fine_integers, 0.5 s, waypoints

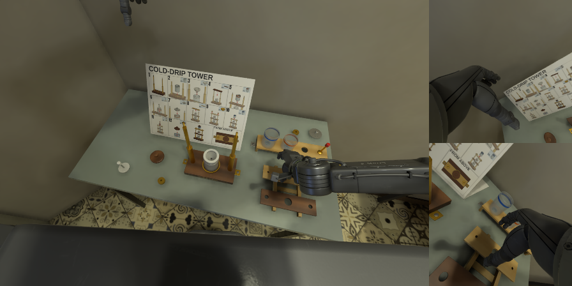R 375 -216 117, 0 -1 -100, 100 -9 0, 72, tips 12 -3 105, 20 82 105, 5 82 105, -8 33 55, -18 33 50. L 537 188 517, 0 0 -100, -100 0 0, 81, tips 13 10 103, 18 -89 104, 3 -90 105, -11 -90 102, -24 -88 86. Base. Head 3 59. Camera 122 3 681, 52 3 -85, 5 -100 0
37510,-21641,11710,23123,21189,-42,7162,1250,-269,10462,1975,8157,10525,549,8150,10526,-825,3345,5520,-1776,3279,4999,53677,18792,51708,22204,-22193,-25,8060,1265,1035,10330,1774,-8905,10425,333,-8954,10525,-1054,-9011,10210,-2367,-8788,8574,0,0,0,513,10210

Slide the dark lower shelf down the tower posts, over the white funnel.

28385,-25639,4567,24011,20279,-42,7131,1256,-261,10465,1952,8093,10491,544,8171,10535,-826,3344,5481,-1762,3294,4988,53666,18779,51710,22214,-22198,-13,8060,1265,1035,10330,1774,-8905,10425,333,-8954,10524,-1054,-9011,10210,-2367,-8788,8574,-3,10,0,513,10201
